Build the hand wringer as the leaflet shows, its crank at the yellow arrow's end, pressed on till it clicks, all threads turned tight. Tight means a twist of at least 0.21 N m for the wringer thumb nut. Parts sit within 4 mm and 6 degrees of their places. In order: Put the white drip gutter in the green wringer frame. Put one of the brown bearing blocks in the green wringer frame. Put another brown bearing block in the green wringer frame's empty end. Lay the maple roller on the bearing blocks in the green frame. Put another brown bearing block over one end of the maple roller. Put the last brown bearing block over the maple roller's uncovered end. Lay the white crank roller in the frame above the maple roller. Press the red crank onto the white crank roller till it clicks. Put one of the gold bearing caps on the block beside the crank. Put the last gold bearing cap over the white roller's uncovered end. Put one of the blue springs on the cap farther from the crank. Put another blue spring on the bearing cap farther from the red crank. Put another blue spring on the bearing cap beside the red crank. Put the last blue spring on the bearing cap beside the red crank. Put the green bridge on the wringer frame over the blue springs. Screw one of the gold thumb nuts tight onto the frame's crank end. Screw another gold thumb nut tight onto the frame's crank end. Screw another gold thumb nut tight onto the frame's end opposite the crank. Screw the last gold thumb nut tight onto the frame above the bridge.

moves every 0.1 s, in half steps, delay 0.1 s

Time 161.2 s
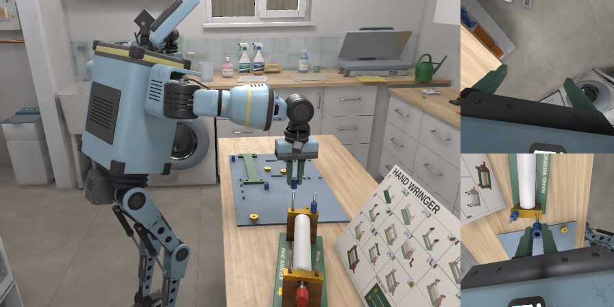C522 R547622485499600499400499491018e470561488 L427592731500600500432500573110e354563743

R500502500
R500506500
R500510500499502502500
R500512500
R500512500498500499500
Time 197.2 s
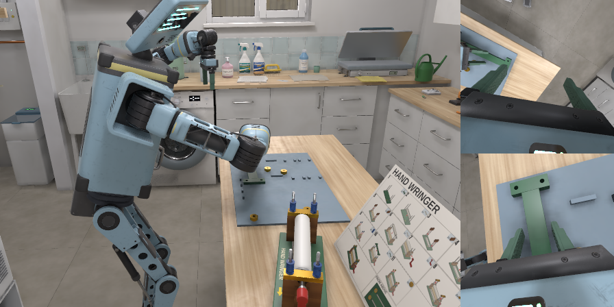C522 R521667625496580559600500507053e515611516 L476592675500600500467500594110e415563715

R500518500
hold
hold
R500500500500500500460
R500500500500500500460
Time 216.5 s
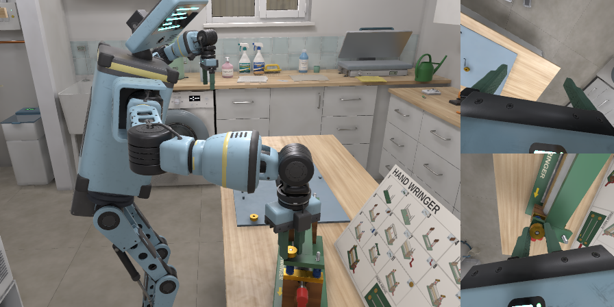C522 R536632418499600499594501533027e460574434 L476592675500600500467500594110e415563715

R500502500501610498500
R500502500501608498500
R500502500501610498500
R500500500501610498500e501504498
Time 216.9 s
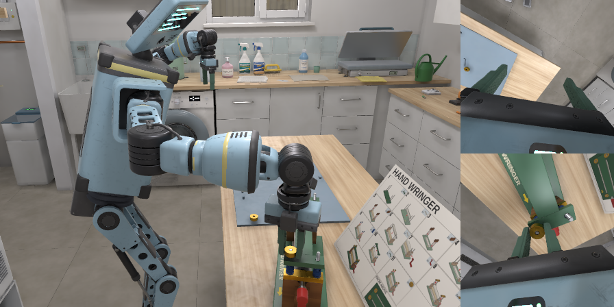C522 R536632418499600499589500455027e460574434 L476592675500600500467500594110e415563715

R500500500501610498500
R500500500501608498500
R500500500501608498500
R500500500500608500500
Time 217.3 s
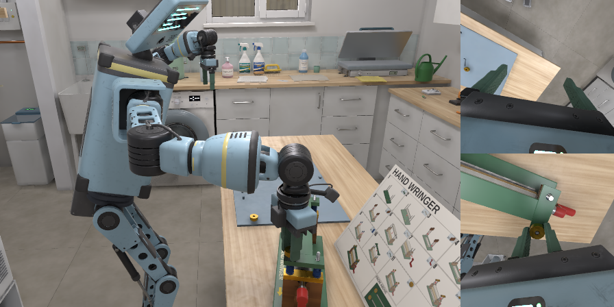C522 R536632419500600499528499404027e460574434 L476592675500600500467500594110e415563715

R500500500500608500500e502508499
R500500500501608498500
R500500500501610498500
R501502498502610499500
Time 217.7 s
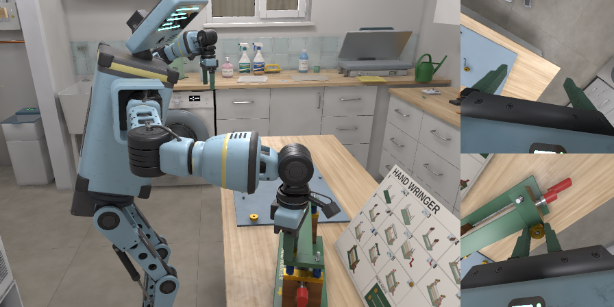C522 R536632419500600498450498413027e460575434 L476592675500600500467500594110e415563715

R501500498502608499500
R501500498501608498500
R500500500501608498500
R500500500501608498500
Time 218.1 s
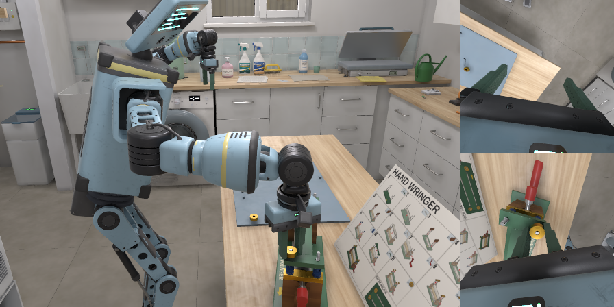C522 R536632419499600499403499476027e460574434 L476592675500600500467500594110e415563715

R501500498502610499500e498504499
R501500498502610499500
R501500498500608500500
R501500498500608500500
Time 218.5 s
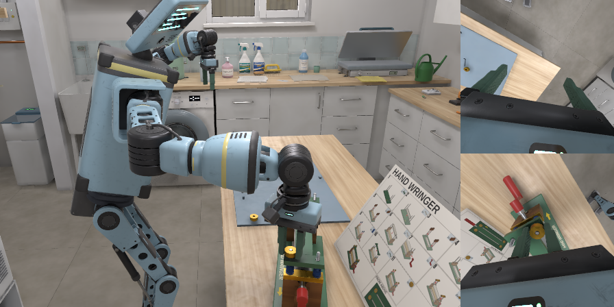C522 R536632419500600499416500554027e460574434 L476592675500600500467500594110e415563715

R500500500500606500500
R500500500500590500500e498504499
R500500500501566498500
R500500500500536500500
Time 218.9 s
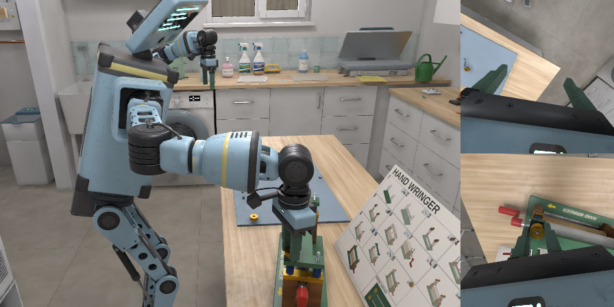C522 R536632419499600499475501597027e460574434 L476592675500600500467500594110e415563715

R500500500500512500500
hold
hold
R500500500500476500510
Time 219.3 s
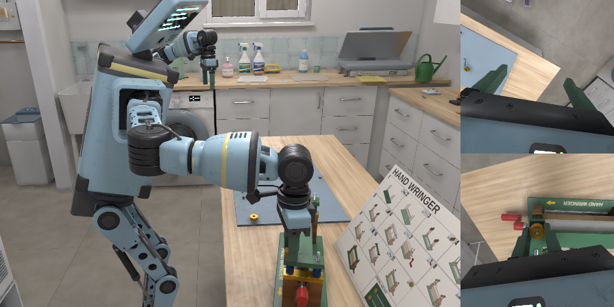C522 R536632419500600499491501600027e460574434 L476592675500600500467500594110e415563715

R500500500500450500508
R500500500500424500500
R500500500500406500500
R501500498500396500500
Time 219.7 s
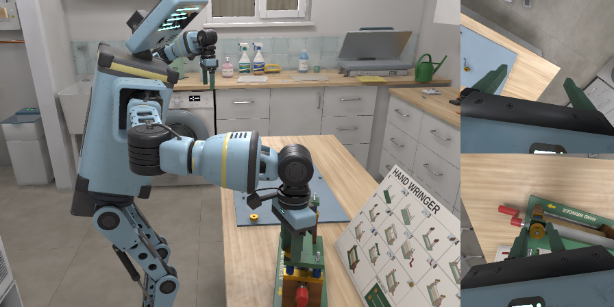C522 R536632419500600499459501591035e460574434 L476592675500600500467500594110e415563715

R501500498498394499500e502506499
R500502500498396501500
R499500502498396499500
R500500500500396500500
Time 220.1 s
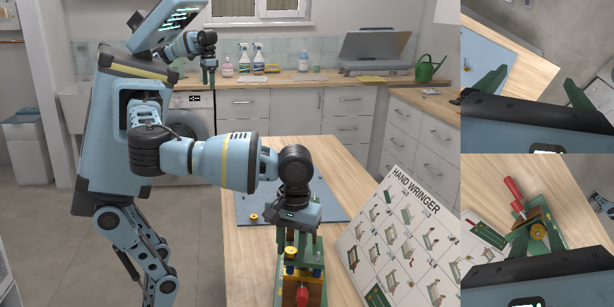C522 R536632418500600499407500536035e460575434 L476592675500600500467500594110e415564715

R500500500500396500500
R500500500499394502500
R500500500498394499500e501506498
R500500500498396499500
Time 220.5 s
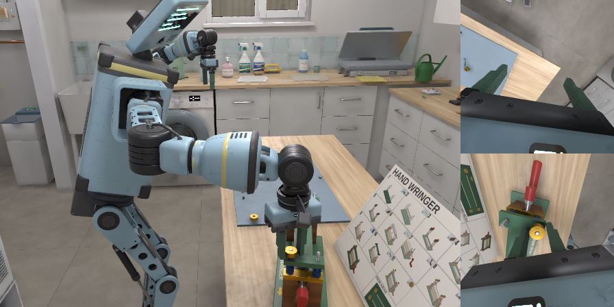C522 R536632418499600499408499460035e460574434 L476592675500600500467500594110e415563715

R500500500500396500500
R500500500499396502500
R500500500500396500500
R500500500500396500500
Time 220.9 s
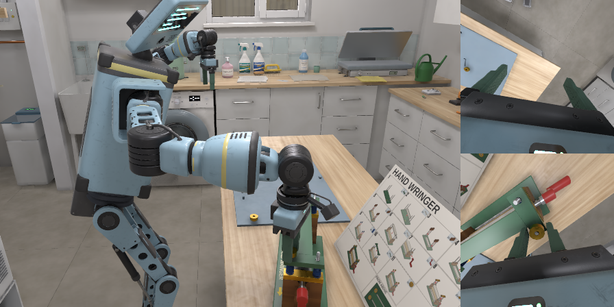C522 R536632418499600499463499407035e460574434 L476592675500600500467500594110e415563715

R500500500500396500500
R500500500500394500500e498504499
R500500500498394499500
R502500501498396499500
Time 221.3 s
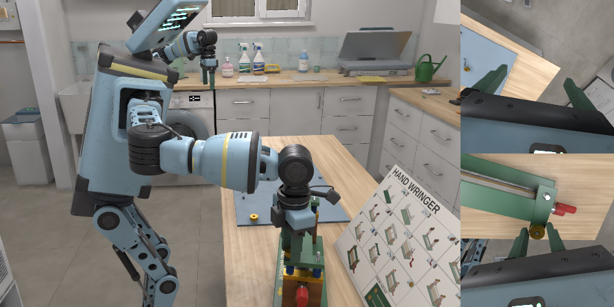C522 R536632418499600499539499408035e460574434 L476592675500600500467500594110e415563715

R500500500499396502500
R500500500499396502500
R500500500500396500500e502506499
R500500500500396500500
